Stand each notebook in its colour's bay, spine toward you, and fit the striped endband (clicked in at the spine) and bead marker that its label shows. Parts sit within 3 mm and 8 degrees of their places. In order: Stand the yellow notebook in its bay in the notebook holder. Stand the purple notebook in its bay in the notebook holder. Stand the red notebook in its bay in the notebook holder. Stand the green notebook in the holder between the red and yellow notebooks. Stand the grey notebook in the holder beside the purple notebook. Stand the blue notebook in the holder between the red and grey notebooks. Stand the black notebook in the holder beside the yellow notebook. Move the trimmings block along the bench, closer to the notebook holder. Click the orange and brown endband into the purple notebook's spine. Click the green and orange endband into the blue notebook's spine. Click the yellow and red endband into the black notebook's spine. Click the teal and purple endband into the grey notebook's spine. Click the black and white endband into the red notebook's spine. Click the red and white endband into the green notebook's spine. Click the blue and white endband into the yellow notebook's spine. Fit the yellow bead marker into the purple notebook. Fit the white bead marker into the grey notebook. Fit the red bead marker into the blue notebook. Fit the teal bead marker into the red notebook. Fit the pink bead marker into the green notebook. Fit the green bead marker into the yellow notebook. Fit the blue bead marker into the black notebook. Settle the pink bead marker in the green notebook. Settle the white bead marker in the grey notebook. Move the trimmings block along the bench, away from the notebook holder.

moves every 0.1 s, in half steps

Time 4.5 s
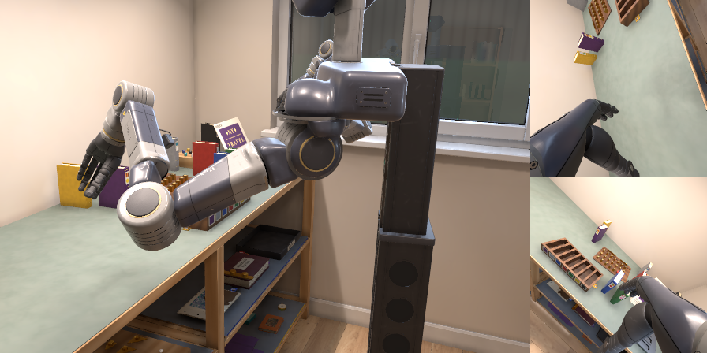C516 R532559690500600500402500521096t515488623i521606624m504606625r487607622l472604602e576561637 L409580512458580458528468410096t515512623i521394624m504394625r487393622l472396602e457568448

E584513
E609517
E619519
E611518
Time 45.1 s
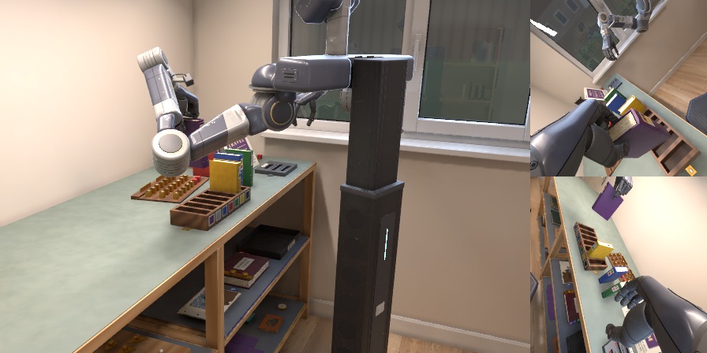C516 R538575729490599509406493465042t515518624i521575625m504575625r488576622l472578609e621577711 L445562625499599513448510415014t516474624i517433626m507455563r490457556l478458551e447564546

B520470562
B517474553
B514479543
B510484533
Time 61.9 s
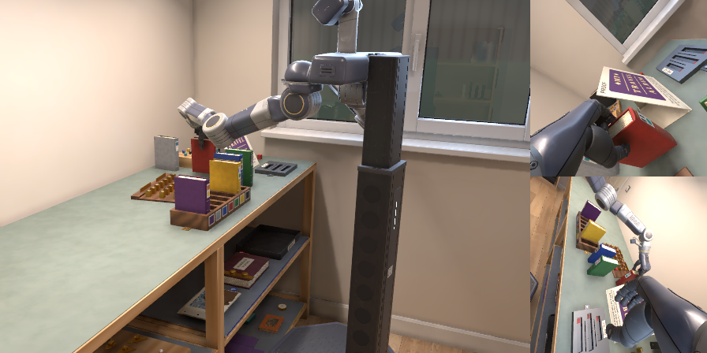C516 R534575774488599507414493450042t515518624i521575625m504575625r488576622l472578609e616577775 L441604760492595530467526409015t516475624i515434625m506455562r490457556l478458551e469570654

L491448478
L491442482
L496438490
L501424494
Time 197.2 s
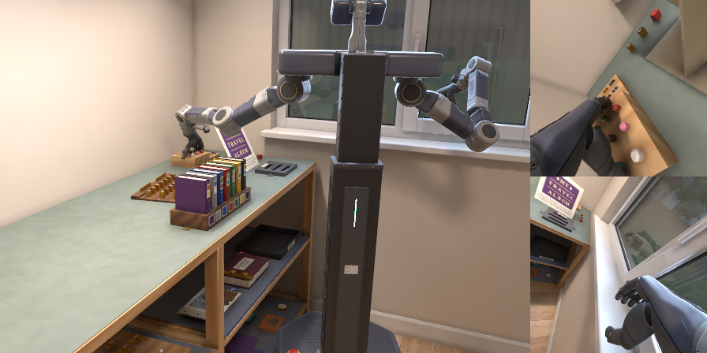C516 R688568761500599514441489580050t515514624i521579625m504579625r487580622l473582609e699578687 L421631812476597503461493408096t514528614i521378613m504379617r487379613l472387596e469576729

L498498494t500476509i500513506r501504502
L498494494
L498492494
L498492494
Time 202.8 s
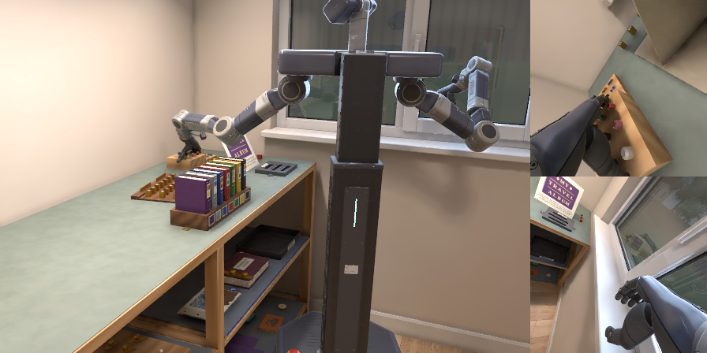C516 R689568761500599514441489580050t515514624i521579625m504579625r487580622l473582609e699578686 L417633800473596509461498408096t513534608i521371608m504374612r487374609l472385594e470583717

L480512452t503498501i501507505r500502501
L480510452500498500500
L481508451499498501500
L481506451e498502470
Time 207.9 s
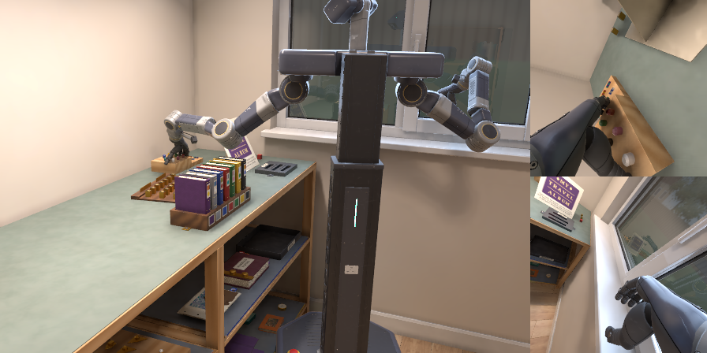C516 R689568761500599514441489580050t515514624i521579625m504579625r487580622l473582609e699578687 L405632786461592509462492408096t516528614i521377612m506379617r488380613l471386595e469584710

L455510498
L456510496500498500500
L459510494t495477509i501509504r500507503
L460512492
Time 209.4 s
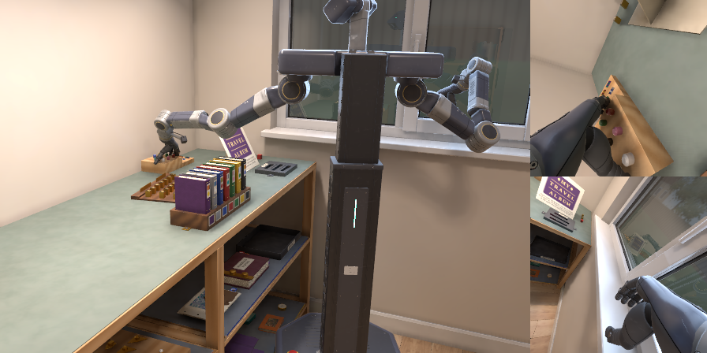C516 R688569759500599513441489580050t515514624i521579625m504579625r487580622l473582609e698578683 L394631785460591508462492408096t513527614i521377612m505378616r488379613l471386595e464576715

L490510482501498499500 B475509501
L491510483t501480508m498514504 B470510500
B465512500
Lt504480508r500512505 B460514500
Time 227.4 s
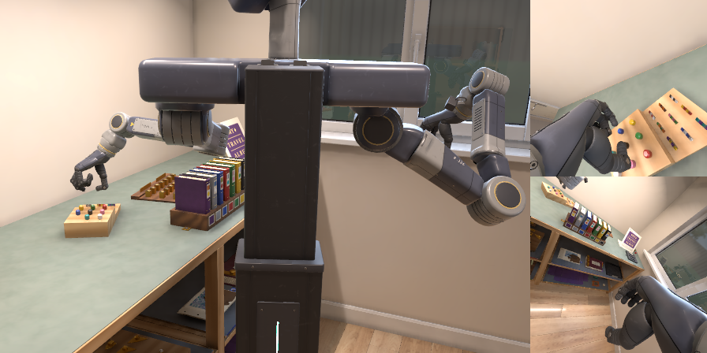C516 R618568578500599514440489579050t515514624i521579625m504579625r487580622l473582609e629578503 L370613618502599489599499513018t517476607i517431607m506456574r490460566l479461560e467564592

L480500528504500501500t500501500i500502500m501500500r500500499l500499500
L480500528507500501500t500498500m500500501
L480500528t500497500i500503500m500500501l500501500
L480502528506500500500t501490497i502509496m500500497r500499498l500500498
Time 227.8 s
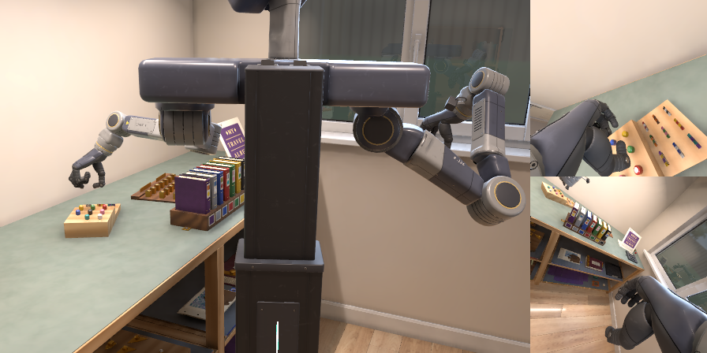C516 R618568578500599514440489579050t515514624i521579625m504579625r487580622l473582609e629578503 L366613624502600492599499513012t517473606i518435607m506456574r490460565l479461559e461563593

L482506527507500501500t500499500i500499500m500500501r500500501l500501500
L482510527t500502501m500500501l500500501
L483512526504502501500
L483512526504502501500
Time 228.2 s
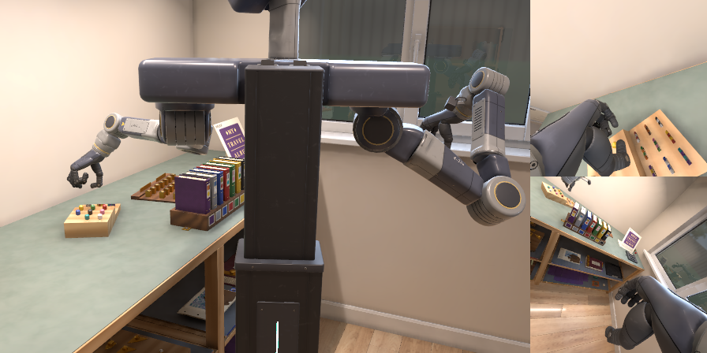C516 R618568578500599514440489579050t515514624i521579625m504579625r487580622l473582609e629578503 L362616631501600496599500512013t517473606i517433607m506456574r490460566l478461560e455563592

L483518526506500500500
L482544524507500501500e463508495
L483570523e459520488
L490570513e464524485
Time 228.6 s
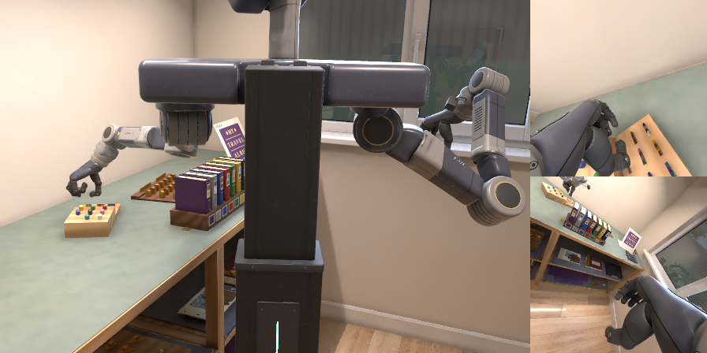C516 R618568578500599514440489579050t515514624i521579625m504579625r487580622l473582609e629578503 L359627637500600499599500512014t517473606i517433607m506456574r490460566l478461560e447565591

L497550503
L499524499
hold
hold
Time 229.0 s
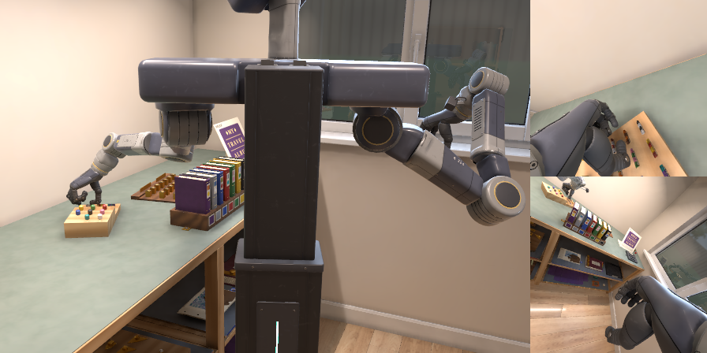C516 R618568578500599514440489579050t515514624i521579625m504579625r487580622l473582609e629578503 L358632637500600499599500512014t517473606i517433607m506456574r490460566l478461560e444568589

L501498499
hold
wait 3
L501504499503500500500
L501510501
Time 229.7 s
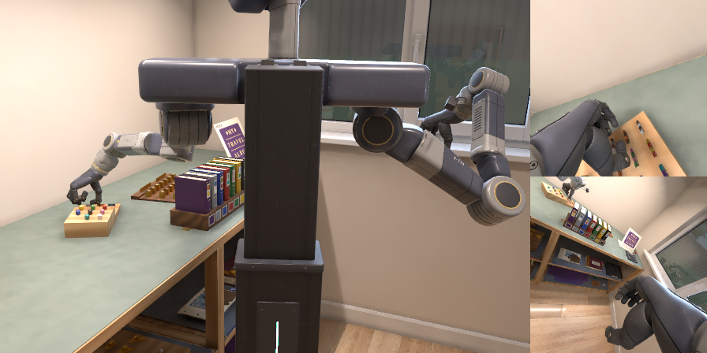C516 R618568578500599514440489579050t515514624i521579625m504579625r487580622l473582609e629578503 L359632637500600500599500512014t517473606i517433607m506456574r490460566l478461560e445568589

L501514501
L499514499
L500514497
L500512497
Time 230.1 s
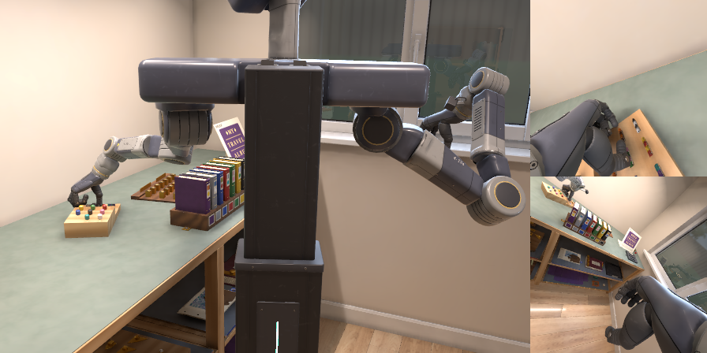C516 R618568578500599514440489579050t515514624i521579625m504579625r487580622l473582609e629578503 L359635637500600500599500512013t517473606i517433607m506456574r490460566l478461560e443570588

L500512497
L500514497
L500514497t500497501i500504500
Lt500496501i500505500
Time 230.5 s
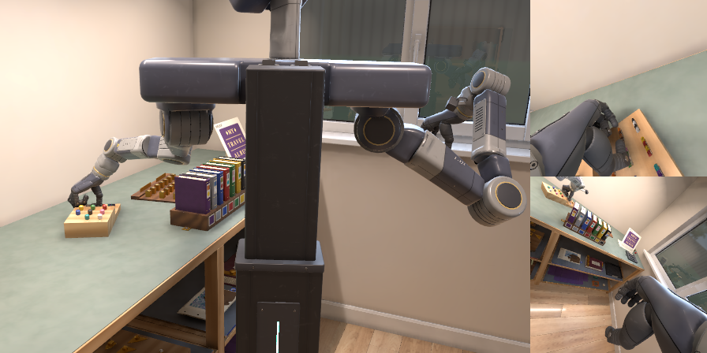C516 R618568578500599514440489579050t515514624i521579625m504579625r487580622l473582609e629578503 L359636638500600501599500512012t517472605i517433607m506456574r490460566l478461560e442570588

hold
Lt501499501
Lt501500501i500502499r500500499
Lt501498500i501504498m500500497r500500497l500500498
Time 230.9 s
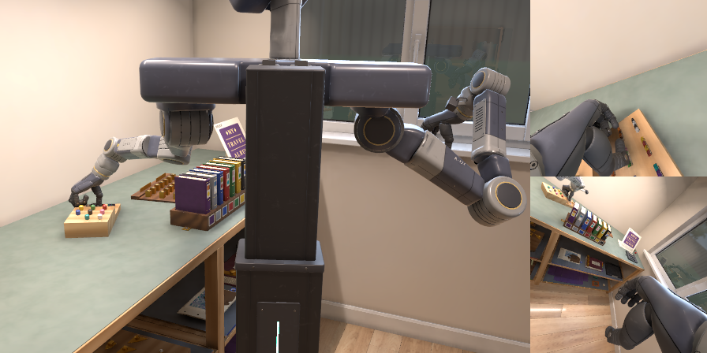C516 R618568578500599514440489579050t515514624i521579625m504579625r487580622l473582609e629578504 L359636638500600501599500512009t517471605i518436608m506456574r490460566l478461560e442570588

Lt501496499i501506497l501500497
Lm500500497r500500497
Lm500500497r500500497l501499497
Lm500500497
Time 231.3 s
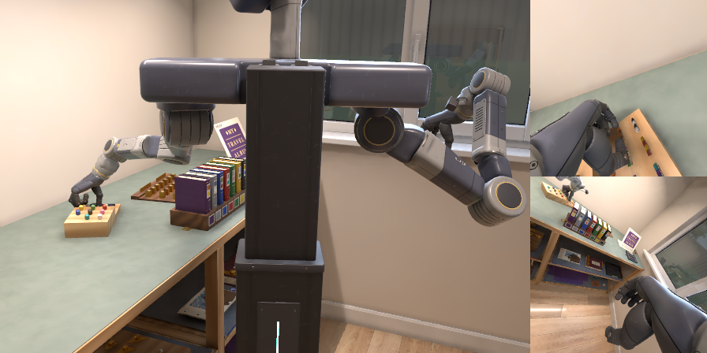C516 R618568578500599514440489579050t515514624i521579625m504579625r487580622l473582609e629578504 L359636638500600501599500512009t517470605i518436608m506456570r491460562l479460556e442570588

Lm500500497r500500497l500500498
Lm500500497r500500497l500500498
L499512496
L499510496m500500497r500499497l500499498
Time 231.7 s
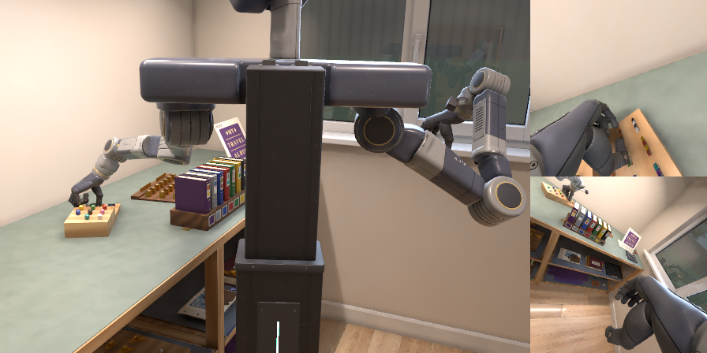C516 R618568578500599514440489579050t515514624i521579625m504579625r487580622l473582609e629578504 L359636638500600501599500512009t517470605i518436608m506456566r491460559l479460554e442570588

L499506496
L499502496
L500498497m500499498r499499499l500499498
L500492497
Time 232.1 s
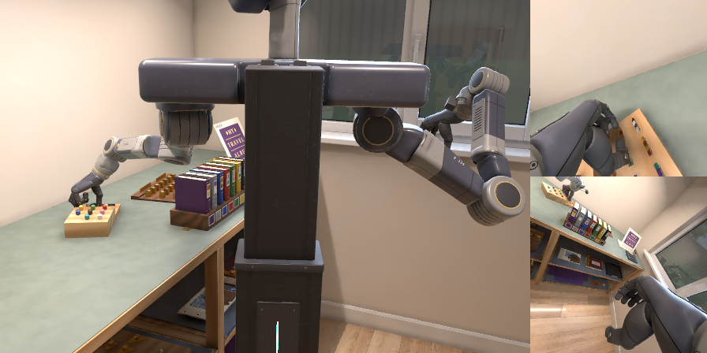C516 R618568578500599514440489579050t515514624i521579625m504579625r487580622l473582609e629578504 L359635637500600500599500512009t517470606i518436607m506456564r490459557l478459552e443570588

L497488497
L500482497t500496498r500498499
L501464496501508499500
L508452494503518497500
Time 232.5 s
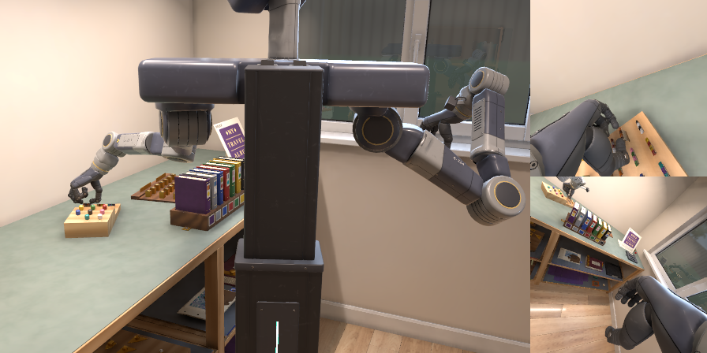C516 R618568578500599514440489579050t515514624i521579625m504579625r487580622l473582609e629578503 L359630637501600501600499508009t518470606i518436607m506455563r490457556l478459551e446568589

L531454491504526496500e562476519
L554462488504532496500
L565468482503536494500
L565468482503536494500
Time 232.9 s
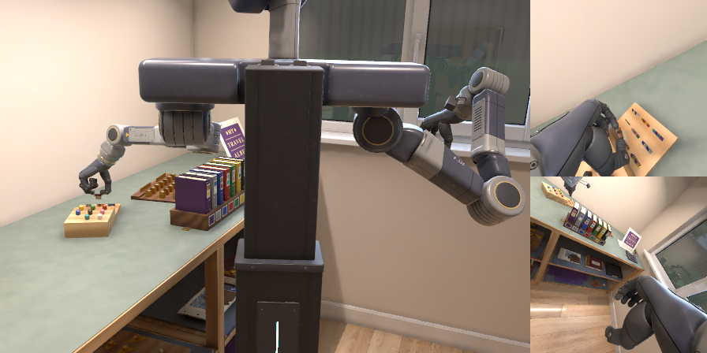C516 R618568578500599514440489579050t515514624i521579625m504579625r487580622l473582609e629578503 L371621635505600504598495483009t518470606i518436607m506455563r490457556l478459551e462563593

L563470481503536494500
L562470482503536494500
L563472484504536493500e550466501
L563472484504538493500e542464500
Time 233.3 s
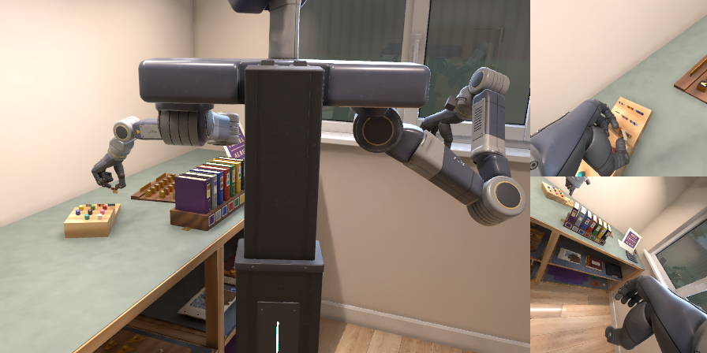C516 R618568578500599514440489579050t515514624i521579625m504579625r487580622l473582609e629578503 L385615632511599505590493457009t518470606i518436607m506455563r490457556l478459551e475557593

L563470484503538494500
L562470485503536494500
L562470485504536493500
L563470484504536493500e531476494
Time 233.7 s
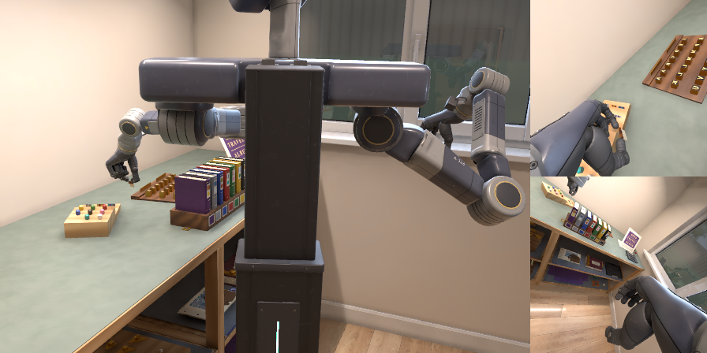C516 R618568578500599514440489579050t515514624i521579625m504579625r487580622l473582609e629578503 L400608629516599505575491434009t517470606i518436607m506455563r490457556l478459551e483552591

L565470485504536493500e528474494
L565470485504536493500t499495497i501505498e523476494
L563470484504536493500e524480493
L563470484504536493500e521478493
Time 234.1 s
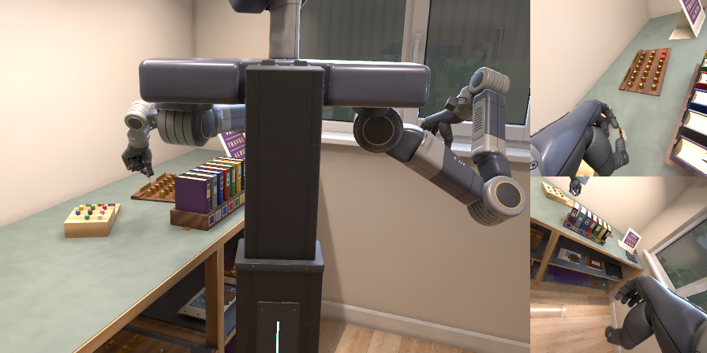C516 R618568578500599514440489579050t515514624i521579625m504579625r487580622l473582609e629578504 L415602626521598503554491416009t517470606i518436608m506455563r490457556l478459551e490547590

L564470487504536493500e518478493
L564470487504536493500e515478493
L562472485504536493500e515480493
L562472485504536493500e520480491
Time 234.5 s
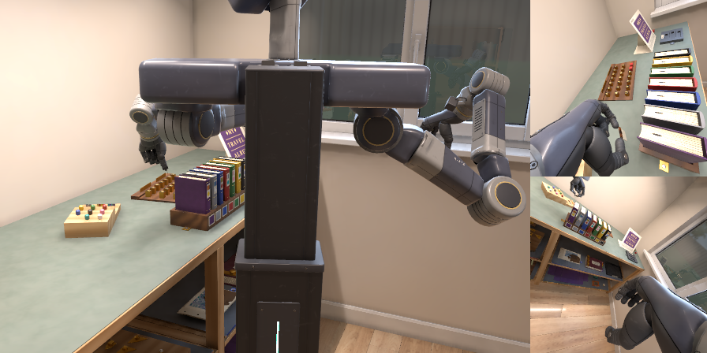C516 R618568578500599514440489579050t515514624i521579625m504579625r487580622l473582609e629578503 L429595623526597500528492404009t517470606i518436608m506455563r490457556l478459551e495543588

L562470485504536493500e517480491
L562470485504536493500t500497498i500505499e515480490
L562472485504536493500t500496497i501505498e520480488
L562472485504536493500t500497498
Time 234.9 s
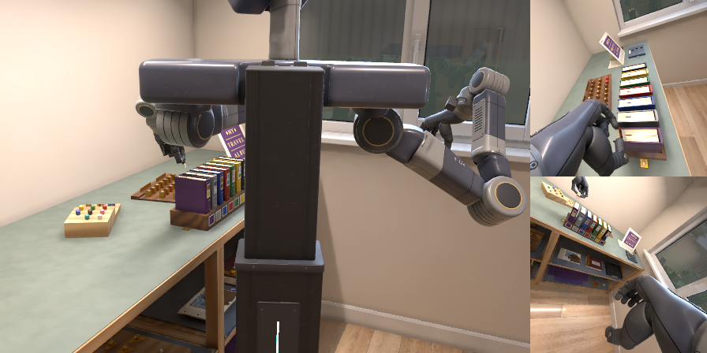C516 R618568578500599514440489579050t515514624i521579625m504579625r487580622l473582609e629578504 L444589620529596496501495400009t517469605i517435609m506455563r490457556l478459551e499538585

L558478487504536493500t500497498
L554492488504536493500e511478491
L544516490504534493500t500498499i500505498e500476497
L532538493503532494500t500500499i500503498r500500501l500500501e490496504
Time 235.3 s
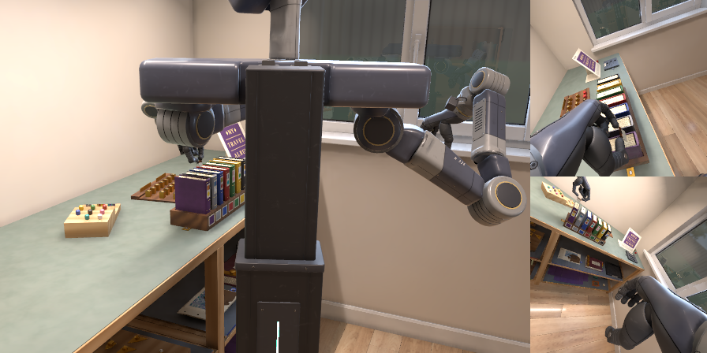C516 R618568578500599514440489579050t515514624i521579625m504579625r487580622l473582609e629578504 L455589618531594490474499403009t517470606i517435609m506455563r490457556l478459551e502534583

L516546496501526496500m500500502r500501502l500500502
L503542497503516497500m500500503
L499524499501508499500r500501502l501501502
hold
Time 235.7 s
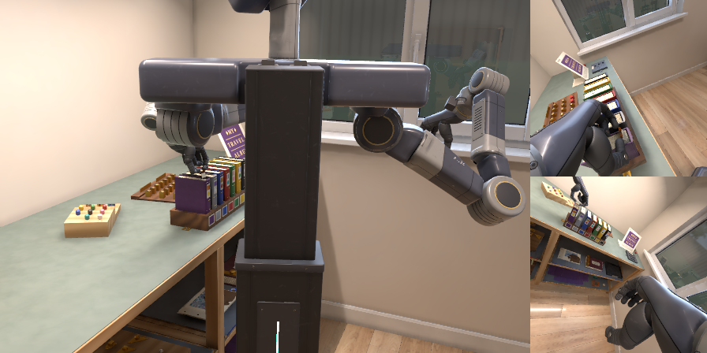C516 R618568578500599514440489579050t515514624i521579625m504579625r487580622l473582609e629578504 L457597618532594488464500407009t517470605i518436608m506455566r490458558l478459553e500538585

hold
hold
hold
L496500499
hold
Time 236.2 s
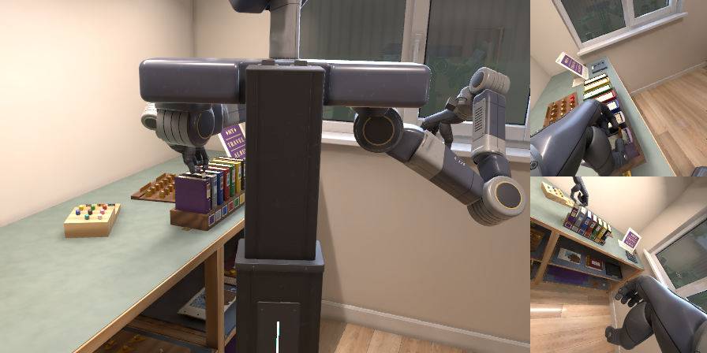C516 R618568578500599514440489579050t515514624i521579625m504579625r487580622l473582609e629578503 L457596618532594488464500407010t517470605i518436608m506455566r490458559l479460553e500538585

hold
hold
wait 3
L499510499500498500500
L500520500500496500500
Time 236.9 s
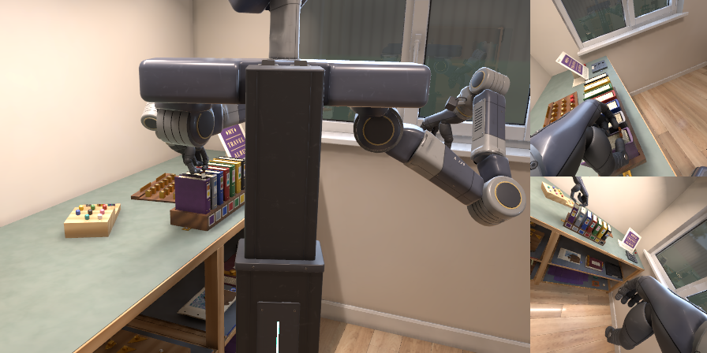C516 R618568578500599514440489579050t515514624i521579625m504579625r487580622l473582609e629578504 L457597618532594488464500407010t517470605i518436608m506455566r490458559l479460553e500538585

L506516497
L510506493
L507504493
L501506496501500501500
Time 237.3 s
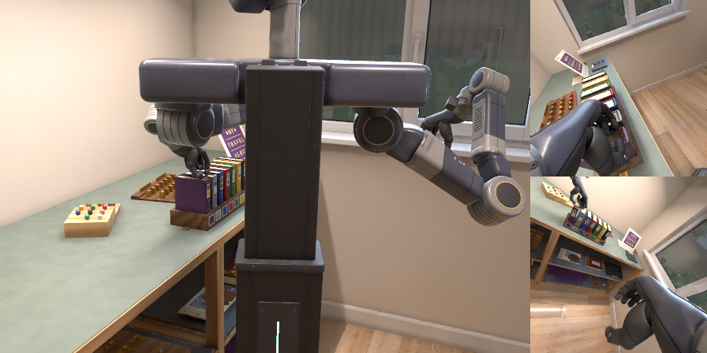C516 R618568578500599514440489579050t515514624i521579625m504579625r487580622l473582609e629578504 L458600617532594488465500406009t517470605i518436608m506455566r490458559l479460553e502540584

L500508497506500514500t500498500m500501501
L501506496510500527500e548508466
L504504496510500527500i500503500
L503504497509500520500i500502500
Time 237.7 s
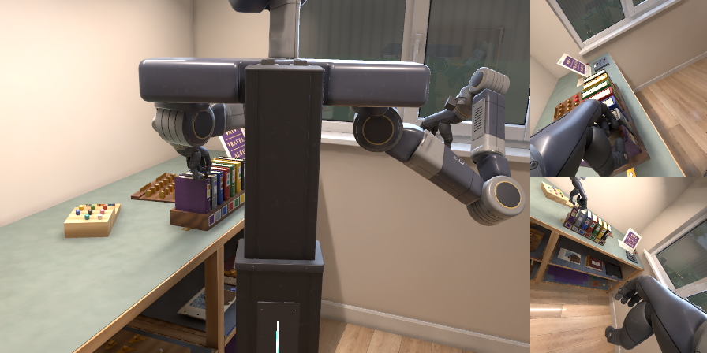C516 R618568578500599514440489579050t515514624i521579625m504579625r487580622l473582609e629578503 L459601617517598494466500406008t517470606i518436608m506456567r490458559l479460553e509541578

L500504497504500510500t500500499i500501500
Lt500501500i500499500
L497502500500500500500t500503500i500498499
Lt500503500i500497499
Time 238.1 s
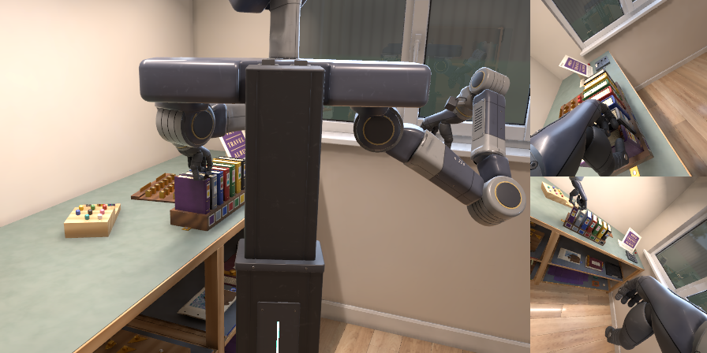C516 R618568578500599514440489579050t515514624i521579625m504579625r487580622l473582609e629578504 L458602617513599496466500406010t516471605i518435608m506456567r490458559l479460553e511543576

Li500498500
hold
hold
Lm500500503r500500502l500500502
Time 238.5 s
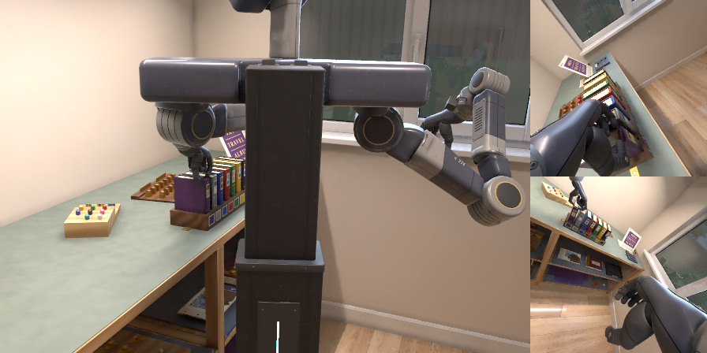C516 R618568578500599514440489579050t515514624i521579625m504579625r487580622l473582609e629578503 L459602617513599496466500406013t516473605i517433608m506456567r490458559l479460553e511543576

Lt501500501i500499500m500500505r500501505
Lm500500505
L497498497500500503500m500500504r500501504l500500502
L499494496506502514500t500501500
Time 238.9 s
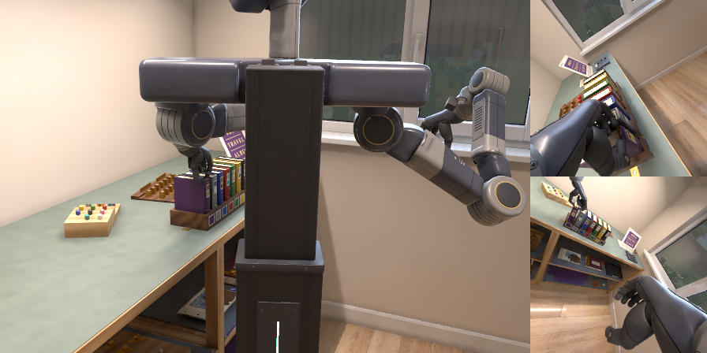C516 R618568578500599514440489579050t515514624i521579625m504579625r487580622l473582609e629578503 L459602617512599496466500406013t517473606i517432608m506457572r490459564l478460556e512543576

L500490497510504524500m500500502r500500502l500500502
L500492497507504518500l500500502
L497496497
hold
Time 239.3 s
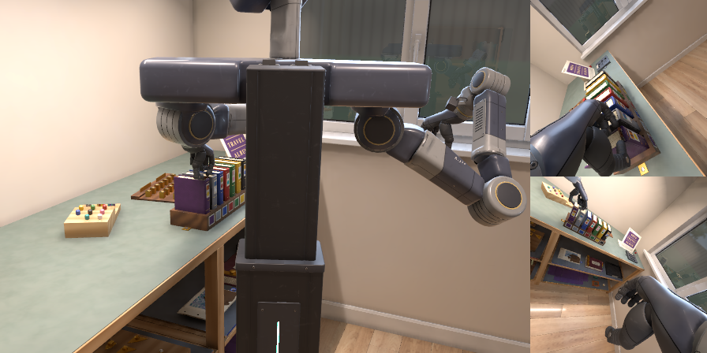C516 R618568578500599514440489579050t515514624i521579625m504579625r487580622l473582609e629578503 L458600617500600500464500407014t517474606i517432608m506457574r490459566l478460558e516545571

Lt500496500i500504500l501501502
L499500499t500495500i500505500
Li500505500
Li500505500
